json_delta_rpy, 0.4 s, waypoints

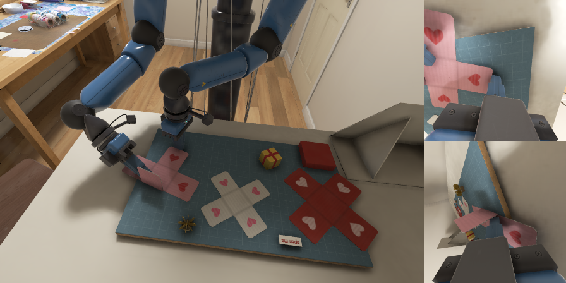R 533 -185 33, 24 73 -64, -19 -61 -77, 0. L 413 -114 34, 0 0 -100, -95 30 0, 0. Base. Camera 849 10 537, -68 -3 -73, -12 99 6

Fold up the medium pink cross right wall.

{"right": {"position": {"x": -0.8, "y": 0.0, "z": -4.3}, "rotation": {"roll": -0.4, "pitch": 0.4, "yaw": 0.0}}, "left": {"position": {"x": 16.9, "y": -5.7, "z": 39.1}, "rotation": {"roll": -0.1, "pitch": -0.1, "yaw": 0.0}}, "base": {"forward": 0.1, "left": -0.1, "turn_left": 0.0}}
